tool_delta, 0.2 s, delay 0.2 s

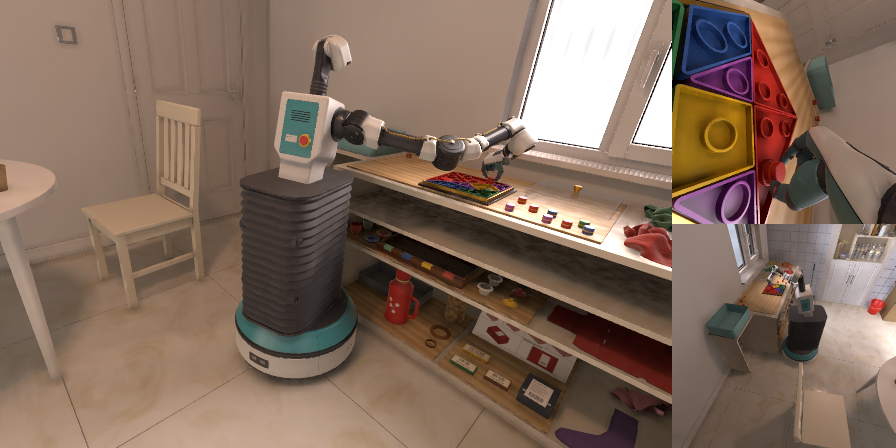R 687 357 1434, 32 88 36, -72 -2 70, 14, tips 16 27 125, 15 67 125, 7 45 64, -10 42 58, -21 41 52. Base. Camera 1215, 3 40 92, 100 -7 0

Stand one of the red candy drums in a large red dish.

R503500505500500500486t500508498i501492498m500500500r500499500l500500500 B500500500
